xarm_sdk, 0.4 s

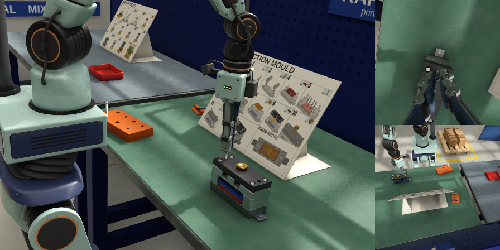R 365 -217 128, 0 -1 -100, 85 53 0, 9. Base. Camera -236 -913 548, 52 76 -39, 84 -54 8
arm.set_servo_cartesian([364.5, -216.7, 128.2, -179.9, 0.4, 121.8])
arm.set_gripper_position(54)
base.move(0.0, 0.0, 0.0)

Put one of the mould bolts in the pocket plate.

arm.set_servo_cartesian([364.6, -216.6, 117.5, -179.9, 0.4, 121.8])
arm.set_gripper_position(0)
base.move(0.1, -0.1, 0.0)
